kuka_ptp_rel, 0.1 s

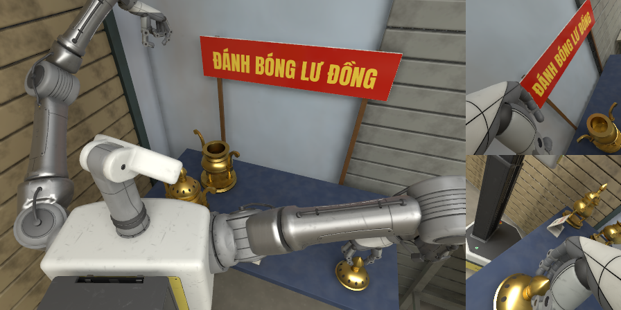R joints 44 125 -113 102 -14 58 30, 199 -601 97, -1 0 -100, 21 98 0, 28, tips 15 28 134, 26 72 135, 6 72 135, -11 47 60. L joints 118 39 -53 55 103 -93 0, 688 58 646, 0 0 -100, -62 79 1, 15, tips 16 -28 122, 18 -73 123, 7 -47 80, -11 -43 71. Torso joints 701. Base. Camera -305 -232 944, 78 4 -62, 2 -100 -3

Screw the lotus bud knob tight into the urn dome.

R: PTP_REL {A1 0.91, A2 2.10, A3 -2.72, A4 3.82, A5 6.96, A6 -5.93, A7 2.00}
R: GRIP(13.2)
R: SET_thumb({thumb_x 0.0, thumb_y -4.3, thumb_z 2.0})
R: SET_index({index_x 0.2, index_y 2.2, index_z 0.8})
R: SET_middle({middle_x 0.1, middle_y 1.5, middle_z 1.0})
L: PTP_REL {A1 0.00, A2 -0.05, A3 -0.01, A4 -0.14, A5 -0.01, A6 -0.01, A7 -0.09}
L: GRIP(14.9)
